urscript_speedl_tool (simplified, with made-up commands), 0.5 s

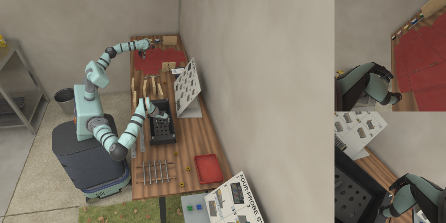R -27 975 848, 0 100 0, 100 0 3, 31, tips 13 9 104, 13 69 105, 5 37 62. L -225 1014 1674, 0 100 0, 57 0 -82, 38, tips 12 -14 104, 18 -65 105, 4 -65 105. Base. Camera 2026, 0 72 70, 100 0 0

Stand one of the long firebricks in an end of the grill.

right: speedl(in_tool([0.000, -0.001, 0.000, 0.00, 0.00, 0.00]), a=5)
right: rq_move(157)
right: set_thumb([0.000, 0.000, 0.000])
right: set_index([0.000, 0.000, 0.000])
right: set_middle([0.000, 0.000, 0.000])
left: speedl(in_tool([0.000, 0.000, 0.000, 0.00, 0.00, 0.00]), a=5)
left: rq_move(135)
left: set_thumb([0.000, 0.000, 0.000])
left: set_index([0.000, 0.000, 0.000])
left: set_middle([0.000, 0.000, 0.000])
set_base([0.013, 0.276, -0.182])
